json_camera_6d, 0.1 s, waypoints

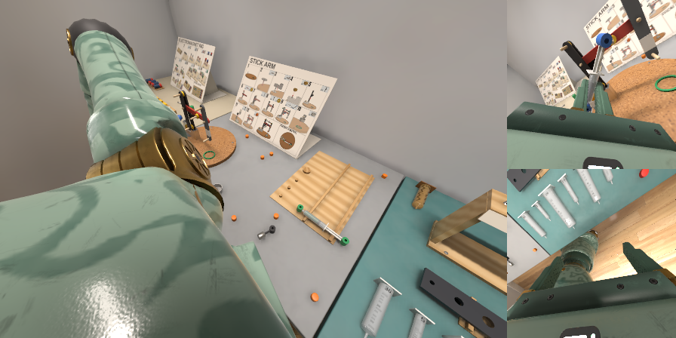R 290 281 9, 0 70 72, 41 66 -64, 110. L -299 -153 607, 53 -63 58, 53 77 36, 13. Base. Head 66 46. Camera 456, 0 -70 -72
{"right": {"position": [0.290, 0.281, 0.009], "rotation": [0.913, -0.291, 0.287, 0.408, 0.656, -0.635], "gripper": 0.110}, "left": {"position": [-0.299, -0.153, 0.607], "rotation": [0.668, -0.114, -0.736, 0.526, 0.772, 0.357], "gripper": 0.013}, "base": [0.000, 0.000, 0.000], "head": [1.151, 0.800]}

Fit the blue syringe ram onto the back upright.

{"right": {"position": [0.290, 0.281, 0.010], "rotation": [0.913, -0.292, 0.284, 0.407, 0.655, -0.636], "gripper": 0.110}, "left": {"position": [-0.288, -0.141, 0.617], "rotation": [0.602, -0.120, -0.790, 0.509, 0.819, 0.264], "gripper": 0.000}, "base": [0.000, 0.000, 0.000], "head": [1.151, 0.800]}
